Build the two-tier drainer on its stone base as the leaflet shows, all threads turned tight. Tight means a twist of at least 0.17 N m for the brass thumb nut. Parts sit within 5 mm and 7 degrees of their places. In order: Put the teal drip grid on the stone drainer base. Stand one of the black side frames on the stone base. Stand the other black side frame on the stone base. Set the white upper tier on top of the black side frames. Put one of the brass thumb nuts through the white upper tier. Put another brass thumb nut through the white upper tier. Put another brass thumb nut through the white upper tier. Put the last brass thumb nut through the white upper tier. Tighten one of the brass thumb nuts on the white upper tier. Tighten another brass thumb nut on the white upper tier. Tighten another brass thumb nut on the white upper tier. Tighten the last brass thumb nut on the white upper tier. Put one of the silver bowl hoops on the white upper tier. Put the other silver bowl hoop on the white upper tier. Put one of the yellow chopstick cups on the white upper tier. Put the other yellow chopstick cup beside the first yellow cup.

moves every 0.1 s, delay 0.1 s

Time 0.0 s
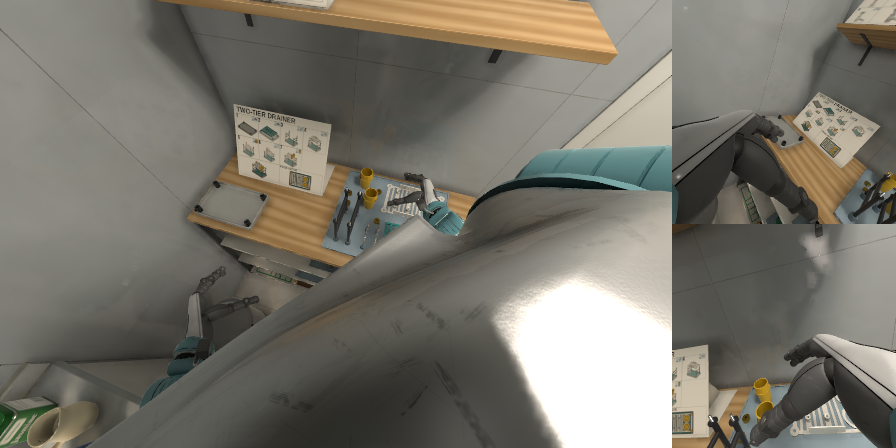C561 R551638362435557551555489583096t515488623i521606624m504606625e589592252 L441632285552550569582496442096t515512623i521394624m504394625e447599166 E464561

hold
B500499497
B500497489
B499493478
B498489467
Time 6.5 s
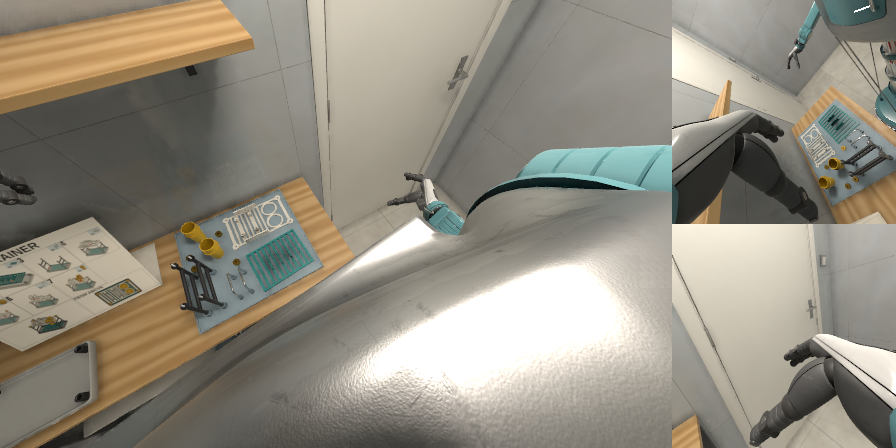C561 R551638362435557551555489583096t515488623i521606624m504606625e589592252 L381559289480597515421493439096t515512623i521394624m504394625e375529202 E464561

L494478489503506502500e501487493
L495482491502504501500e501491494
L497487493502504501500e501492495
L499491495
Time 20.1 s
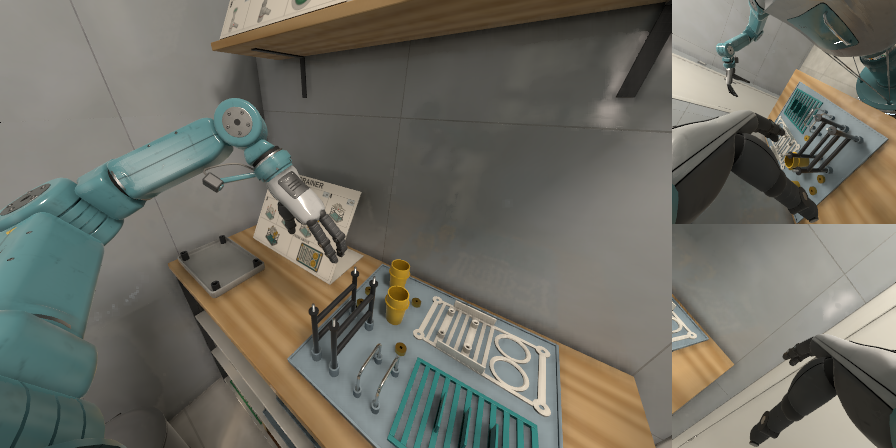C529 R635566261527594521551468580096t515488623i524605624m506606625e618558165 L489556339514595528422493562096t515512623i524395624m506394625e405535319 E534529

Le498488495
Le497488495
Le499488496
hold
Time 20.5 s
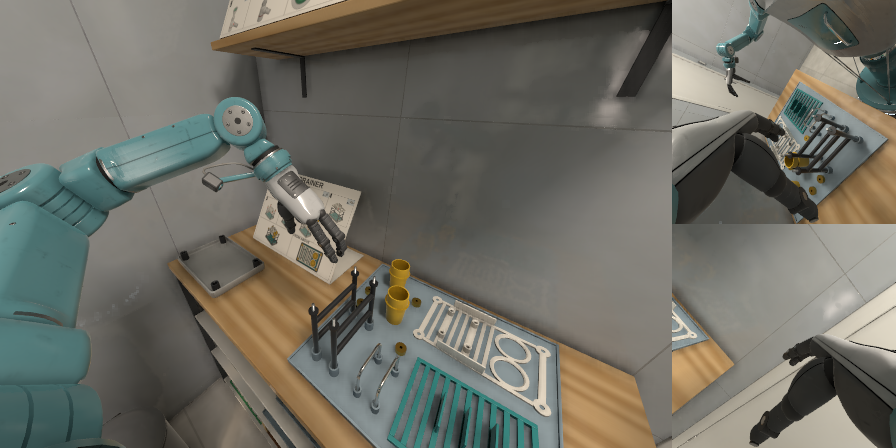C529 R635566261526594521551468580096t515488623i524605624m506606625e618558165 L489556339514595528422493562096t515512623i524395624m506394625e404529317 E534529

hold
hold
L503500497
L509501493499500500500
L525503482498500498500
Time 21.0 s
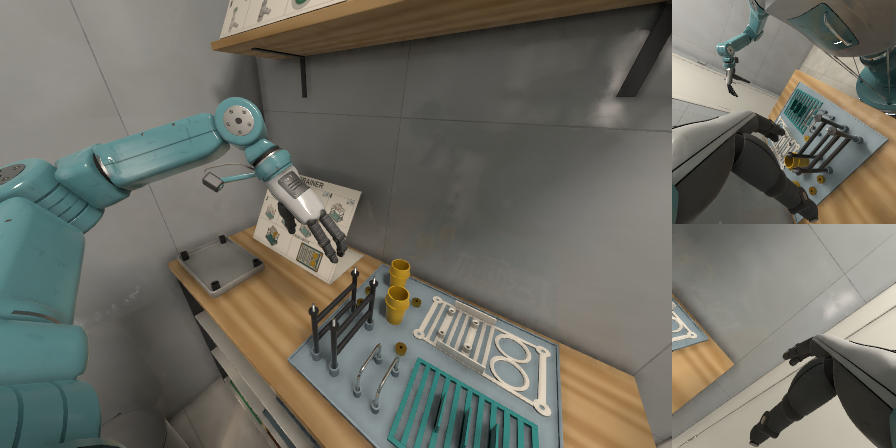C529 R635566261526594521551468580096t515488623i524605624m506606625e618557165 L489556338514595527422493562096t515512623i524395624m506394625e404527317 E534529

L540506471497500497500e517489509
L550511462496499495500e522487511
L554516458496499492500e527488512
L555521457496499491500e531492514
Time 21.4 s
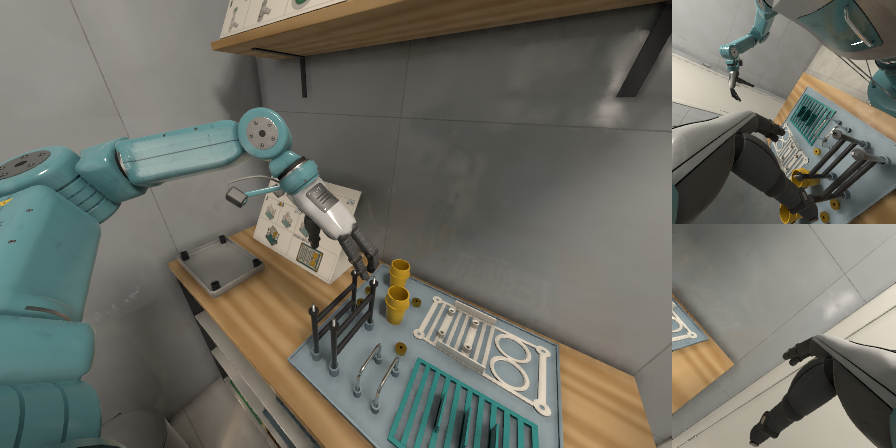C529 R635566261527594521551468580096t515488623i524605624m506606625e618557165 L502558330516596525422497562096t515512623i524395624m506394625e410523320 E534529

L555526457495500492500e539491515
L554531459494500495500e549492516
L553535461491499498500e560493514
L551540463487499503500e567499512
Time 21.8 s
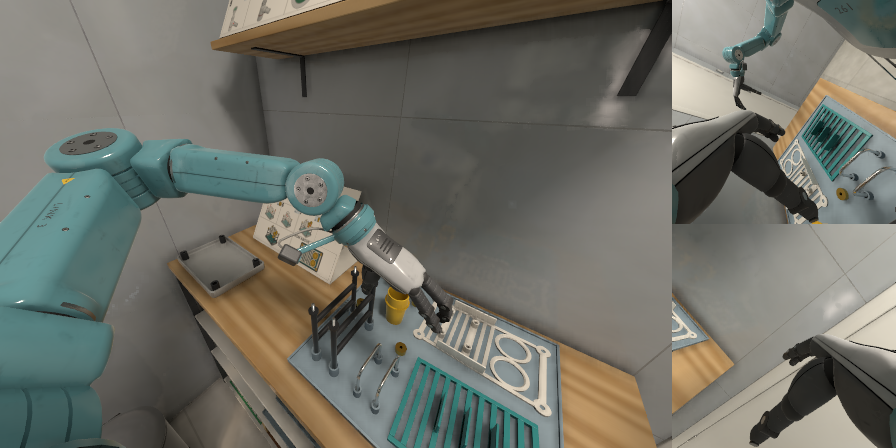C529 R635566261527594521551468580096t515488623i524605624m506606625e618557165 L528569310526595518421510561096t515512623i524395624m506394625e427519327 E534529

L548545467484500508500
L544550471481500513500
L539551476480500514500
L527545484484500511500
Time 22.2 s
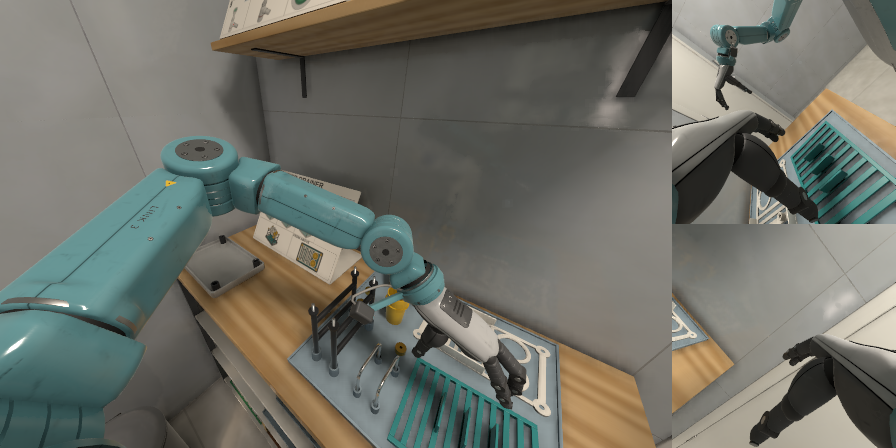C529 R635566261527594521551468580096t515488623i524605624m506606625e618558165 L548587295515599496419514557096t515512623i524395624m506394625e456525331 E534529

L515535491490500507500e525532498
L506521496495500503500e512516498
L502510499
hold
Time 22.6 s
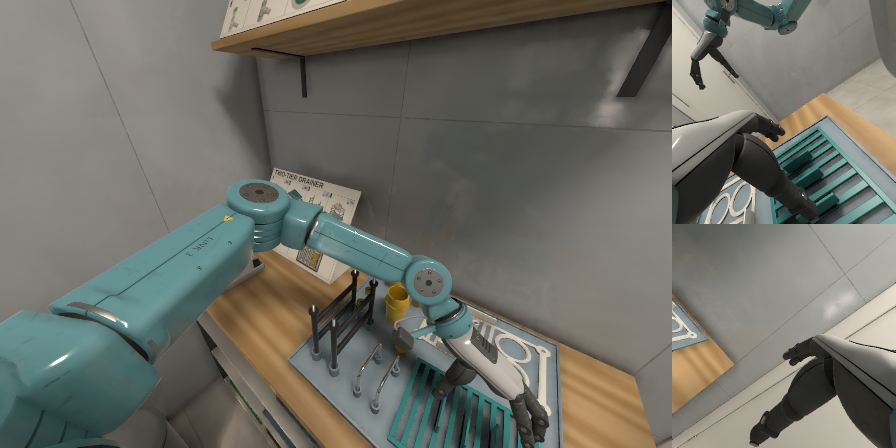C529 R635566261527594521551468580096t515488623i524605624m506606625e618557165 L555602289503598479418514555096t515512623i524395624m506394625e469539331 E534529

hold
hold
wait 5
L499500501
L499501502
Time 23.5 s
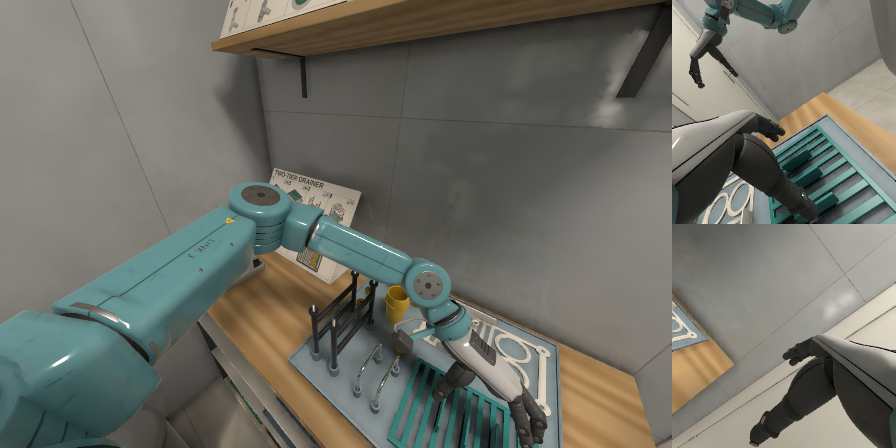C529 R635566261526594521551468580096t515488623i524605624m506606625e618558165 L555603289503598479418514555096t515512623i524395624m506394625e469539331 E534529

L498504502500500501500
L498507502
L499510502
L500512501
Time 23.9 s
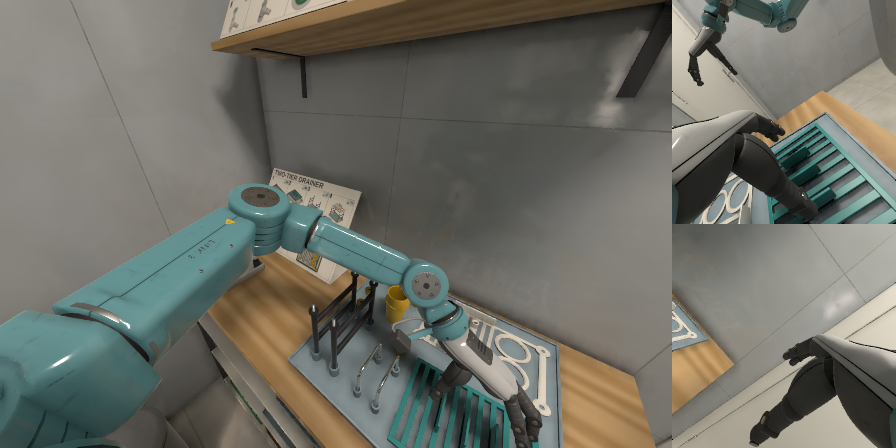C529 R635566261526594521551468580096t515488623i524605624m506606625e618558165 L554605290502598479417513555096t515512623i524395624m506394625e469540331 E534529

L500514500
L500515499
L500516500
L500516500
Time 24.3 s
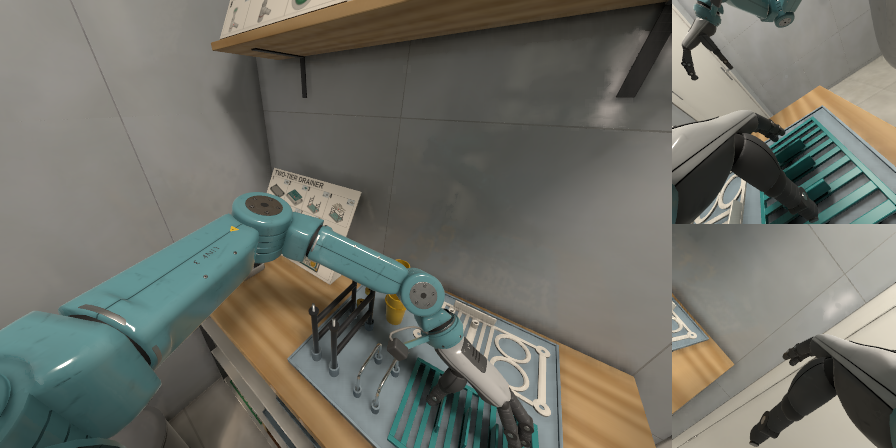C529 R635566261526594521551468580096t515488623i524605624m506606625e618558165 L554610290502598479417513555096t515512623i524395624m506394625e469544331 E534529

L500511500
L500506500
L500503500
hold
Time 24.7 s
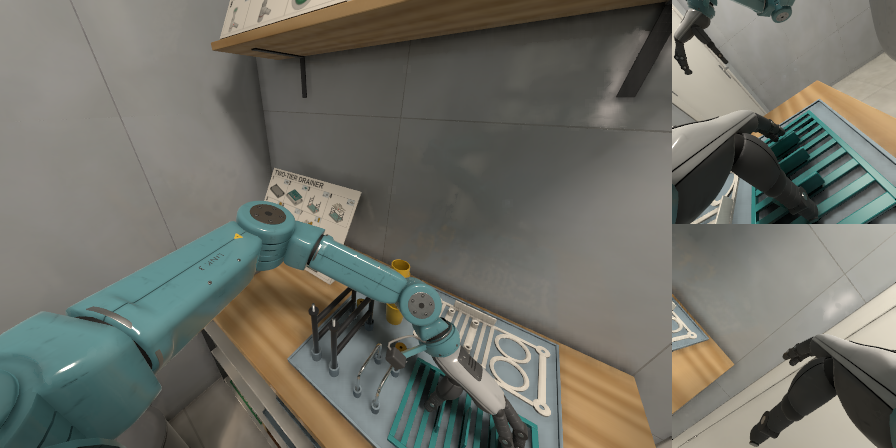C529 R635566261526594521551468580096t515488623i524605624m506606625e618558165 L554615290502598479417513555096t515512623i524395624m506394625e470548331 E534529

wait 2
Lt500496501i500508501m500505500
hold
Lt500496501i500507501m500505500
Lt500493501i500505500m500505500
